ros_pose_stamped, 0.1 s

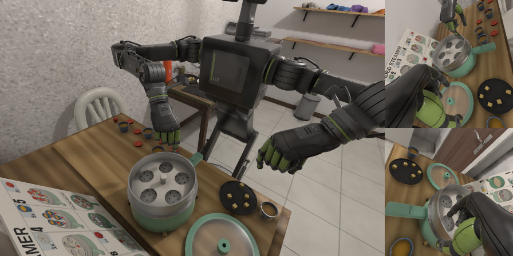R 448 4 993, 1 1 -100, 43 90 1, 29, tips 15 16 124, 15 78 126, 6 43 74, -10 40 66, -21 40 59. L 408 313 1070, 2 -1 -100, -50 86 -1, 39, tips 15 -10 124, 15 -84 125, 6 -43 74, -10 -40 66, -21 -39 59. Base. Camera 772 302 1378, -67 -45 -59, -60 80 8
right_pose: {position: {x: 0.4478, y: 0.0043, z: 0.9934}, orientation: {x: 0.219, y: 0.976, z: 0.004, w: 0.003}}
right_gripper: {position: 0.0294}
right_thumb: {thumb_x: 0.0146, thumb_y: 0.0162, thumb_z: 0.1243}
right_index: {index_x: 0.0150, index_y: 0.0777, index_z: 0.1257}
right_middle: {middle_x: 0.0064, middle_y: 0.0434, middle_z: 0.0744}
right_ring: {ring_x: -0.0102, ring_y: 0.0403, ring_z: 0.0659}
right_little: {little_x: -0.0212, little_y: 0.0395, little_z: 0.0594}
left_pose: {position: {x: 0.4081, y: 0.3127, z: 1.0695}, orientation: {x: -0.260, y: 0.966, z: -0.005, w: 0.007}}
left_gripper: {position: 0.0387}
left_thumb: {thumb_x: 0.0148, thumb_y: -0.0097, thumb_z: 0.1243}
left_index: {index_x: 0.0153, index_y: -0.0836, index_z: 0.1254}
left_middle: {middle_x: 0.0065, middle_y: -0.0433, middle_z: 0.0744}
left_ring: {ring_x: -0.0097, ring_y: -0.0405, ring_z: 0.0660}
left_little: {little_x: -0.0214, little_y: -0.0394, little_z: 0.0594}
base: {forward: 0.0000, left: 0.0000, turn_left: 0.000}

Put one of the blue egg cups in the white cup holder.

right_pose: {position: {x: 0.4076, y: -0.0208, z: 0.9735}, orientation: {x: 0.165, y: 0.986, z: 0.000, w: 0.000}}
right_gripper: {position: 0.0372}
right_thumb: {thumb_x: 0.0146, thumb_y: 0.0105, thumb_z: 0.1243}
right_index: {index_x: 0.0150, index_y: 0.0829, index_z: 0.1257}
right_middle: {middle_x: 0.0064, middle_y: 0.0437, middle_z: 0.0739}
right_ring: {ring_x: -0.0103, ring_y: 0.0402, ring_z: 0.0658}
right_little: {little_x: -0.0209, little_y: 0.0396, little_z: 0.0595}
left_pose: {position: {x: 0.4082, y: 0.3131, z: 1.0685}, orientation: {x: -0.260, y: 0.966, z: -0.004, w: 0.006}}
left_thumb: {thumb_x: 0.0150, thumb_y: -0.0103, thumb_z: 0.1243}
left_index: {index_x: 0.0154, index_y: -0.0838, index_z: 0.1254}
left_middle: {middle_x: 0.0065, middle_y: -0.0432, middle_z: 0.0744}
left_ring: {ring_x: -0.0097, ring_y: -0.0405, ring_z: 0.0656}
left_little: {little_x: -0.0211, little_y: -0.0393, little_z: 0.0588}
